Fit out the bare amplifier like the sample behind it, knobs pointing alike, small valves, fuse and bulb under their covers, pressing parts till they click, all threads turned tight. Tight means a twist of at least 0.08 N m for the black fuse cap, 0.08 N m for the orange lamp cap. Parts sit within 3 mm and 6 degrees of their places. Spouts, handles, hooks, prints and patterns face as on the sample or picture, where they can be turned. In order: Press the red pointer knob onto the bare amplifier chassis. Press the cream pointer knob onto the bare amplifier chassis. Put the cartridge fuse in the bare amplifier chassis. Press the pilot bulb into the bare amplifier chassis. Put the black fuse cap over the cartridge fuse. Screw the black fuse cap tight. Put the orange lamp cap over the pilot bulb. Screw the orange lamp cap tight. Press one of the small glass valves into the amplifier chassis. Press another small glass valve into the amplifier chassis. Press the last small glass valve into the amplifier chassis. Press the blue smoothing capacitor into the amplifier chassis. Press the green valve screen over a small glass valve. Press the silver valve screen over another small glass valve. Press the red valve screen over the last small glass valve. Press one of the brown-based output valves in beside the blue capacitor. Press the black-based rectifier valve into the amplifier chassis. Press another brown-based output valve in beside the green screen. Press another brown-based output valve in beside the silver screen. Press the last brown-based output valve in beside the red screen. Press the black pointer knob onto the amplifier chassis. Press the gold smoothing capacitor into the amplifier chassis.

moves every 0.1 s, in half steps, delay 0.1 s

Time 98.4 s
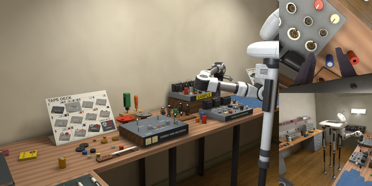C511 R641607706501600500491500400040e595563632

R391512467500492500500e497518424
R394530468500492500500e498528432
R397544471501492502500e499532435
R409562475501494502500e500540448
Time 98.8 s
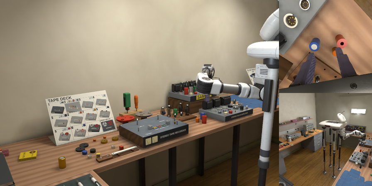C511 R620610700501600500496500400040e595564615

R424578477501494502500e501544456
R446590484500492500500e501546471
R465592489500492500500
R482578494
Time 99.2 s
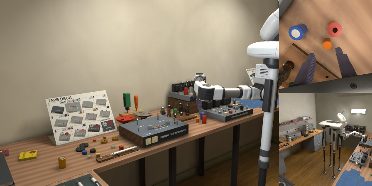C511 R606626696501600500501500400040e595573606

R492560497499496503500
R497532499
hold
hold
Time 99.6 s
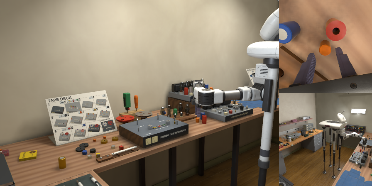C511 R604636695500600500503500400040e595579605

hold
R501522502
R501542502
R500550500
R499538498e501514497
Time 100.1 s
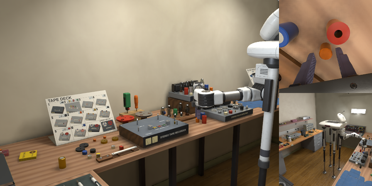C511 R605642695500600500503500400040e595582605

R500522500e500506496
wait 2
R500500500
hold
R500500500500500500460
hold
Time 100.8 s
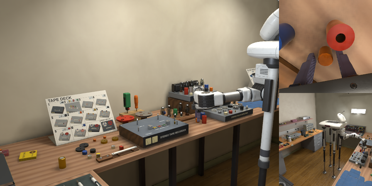C511 R605646695500600500503500400040e595584605

hold
hold
hold
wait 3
R500482500500496500500
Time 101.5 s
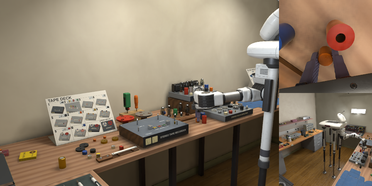C511 R605646695500600500503500400025e595584605

R501458502500490500500
R508430503500480500500
R518414506500472500500e497456508
R532404510500464500500
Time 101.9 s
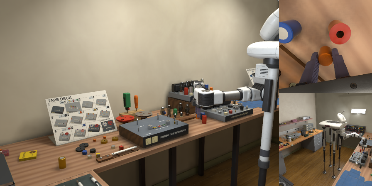C511 R605636696500600500513500401025e595581606

R550404516499462498500e497446529
R568414524499460498500e497450540
R583426528500460500500e499448550
R596444534500460500500e500452558
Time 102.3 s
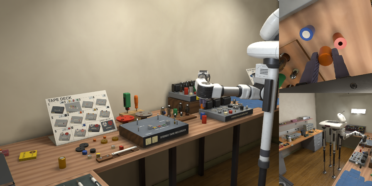C511 R616618699500600500539500408025e594570611

R603460535499462498500
R606474536499462498500
R609484537500460500500
R609494537500460500500e514468585
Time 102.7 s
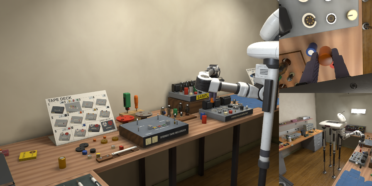C511 R636610706500600499562500421025e595562624

R611500538502460499500e521464589
R609506539501460497500
R611510538499460498500
R609514539499460498500
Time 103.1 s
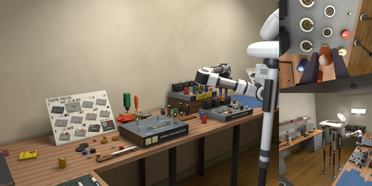C511 R658610713500600500581500441025e599555642

R609518537500460500500e545480598
R609522537502460499500e552480593
R608526536502460499500e558484593
R606528536502460499500e564494592
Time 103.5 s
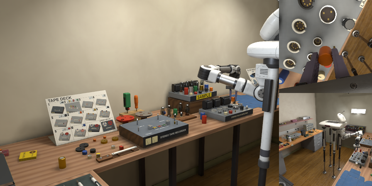C511 R680614721500600499594500465025e608552662

R606528536500460500500e567498589
R601530534500462500500e569504582
R591530532502466499500e566504570
R571524525501472497500
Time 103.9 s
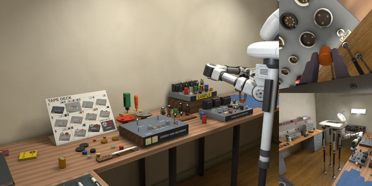C511 R700620727500600499600500491025e622551680

R553518517501480497500
R528510510500488500500
hold
hold
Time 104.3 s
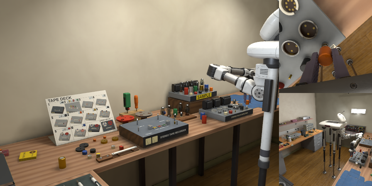C511 R710624731500600499600500504025e630552689

hold
hold
R500512500
R497524499
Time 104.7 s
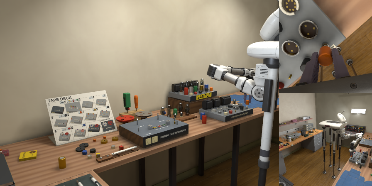C511 R709624731500600499600500504025e630552689

R497534499
R498532501
R500528500
R500522500e501504502
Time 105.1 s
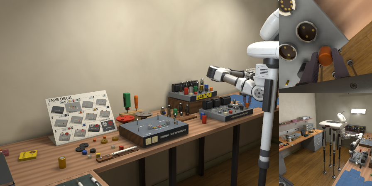C511 R709630730500600499600500504025e630555690

R500518500
R500514500
R500510500
hold
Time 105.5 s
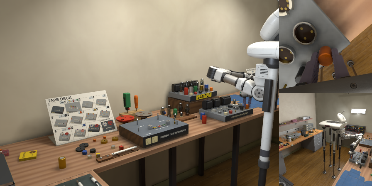C511 R709632730500600500600500503025e630556690

hold
R500506500500500500504
R500504500500508500500
R500504500500546500500
R500504500500588500500e496514502
R500504500500614500500
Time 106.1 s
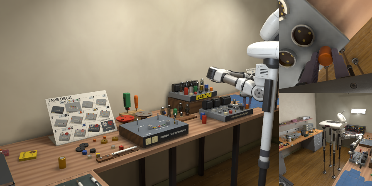C511 R709632730500600499599500485025e630557690

R500504500500620500500e496516502
R498504501500622500500
R498504501500622500500e496514500
R498504501500622500500
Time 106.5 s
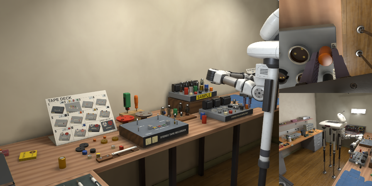C511 R709632730500600500557500418026e629561690

R498504501500622500500e498514501
R498504501500622500500
R498504501500622500500e498512501
R498504501500622500500
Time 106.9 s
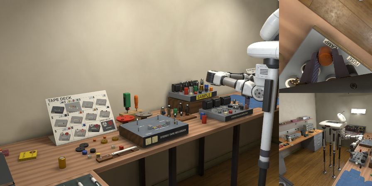C511 R709633730500600500478500403026e629564691

R498504501500622500500e501510502
R498504501500620500500
R498504501500620500500e497508499
R498504501500622500500
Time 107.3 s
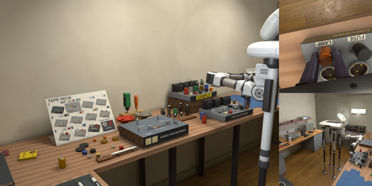C511 R709633730500600500413500450026e629566691

R498504501500622500500e501510502
R498504501500622500500
R498504501500622500500e497508499
R498504501500622500500
